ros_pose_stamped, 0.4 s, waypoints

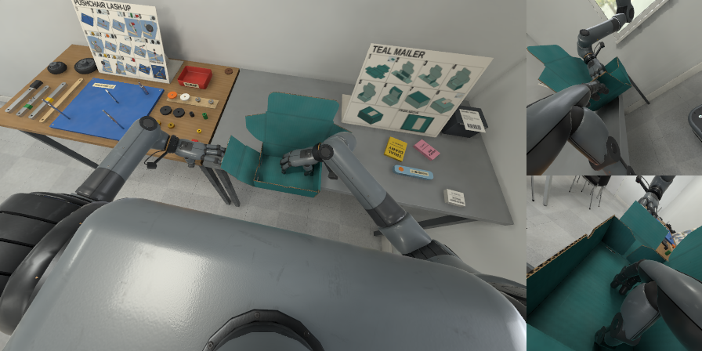R 434 -49 818, 0 0 -100, -1 100 0, 70, tips 17 2 123, 27 89 124, 6 87 124, -16 90 121. L 379 288 841, 5 -33 -94, -14 93 -33, 96, tips 17 37 106, 32 -130 107, 6 -131 107, -20 -131 104. Base. Head 12 66. Camera 105 13 1455, 41 9 -91, 21 -98 0
right_pose: {position: {x: 0.4340, y: -0.0492, z: 0.8179}, orientation: {x: 0.004, y: -1.000, z: -0.001, w: 0.000}}
right_gripper: {position: 0.0696}
right_thumb: {thumb_x: 0.0170, thumb_y: 0.0021, thumb_z: 0.1235}
right_index: {index_x: 0.0274, index_y: 0.0890, index_z: 0.1243}
right_middle: {middle_x: 0.0056, middle_y: 0.0874, middle_z: 0.1236}
right_ring: {ring_x: -0.0164, ring_y: 0.0899, ring_z: 0.1213}
left_pose: {position: {x: 0.3787, y: 0.2877, z: 0.8411}, orientation: {x: -0.071, y: 0.983, z: -0.169, w: 0.012}}
left_gripper: {position: 0.0960}
left_thumb: {thumb_x: 0.0171, thumb_y: 0.0367, thumb_z: 0.1064}
left_index: {index_x: 0.0318, index_y: -0.1300, index_z: 0.1066}
left_middle: {middle_x: 0.0056, middle_y: -0.1315, middle_z: 0.1072}
left_ring: {ring_x: -0.0205, ring_y: -0.1308, ring_z: 0.1043}
base: {forward: 0.0000, left: 0.0000, turn_left: 0.000}
head: {pan: 0.210, tilt: 1.146}

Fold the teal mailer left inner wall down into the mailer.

right_pose: {position: {x: 0.4336, y: -0.0526, z: 0.8038}, orientation: {x: 0.005, y: -1.000, z: 0.005, w: 0.004}}
right_gripper: {position: 0.0680}
right_thumb: {thumb_x: 0.0170, thumb_y: 0.0056, thumb_z: 0.1239}
right_index: {index_x: 0.0274, index_y: 0.0898, index_z: 0.1248}
right_middle: {middle_x: 0.0056, middle_y: 0.0895, middle_z: 0.1247}
right_ring: {ring_x: -0.0163, ring_y: 0.0901, ring_z: 0.1213}
left_pose: {position: {x: 0.3776, y: 0.2603, z: 0.8574}, orientation: {x: -0.110, y: 0.980, z: -0.166, w: 0.018}}
left_thumb: {thumb_x: 0.0171, thumb_y: 0.0261, thumb_z: 0.1153}
left_index: {index_x: 0.0302, index_y: -0.1158, index_z: 0.1173}
left_middle: {middle_x: 0.0056, middle_y: -0.1192, middle_z: 0.1168}
left_ring: {ring_x: -0.0194, ring_y: -0.1180, ring_z: 0.1149}
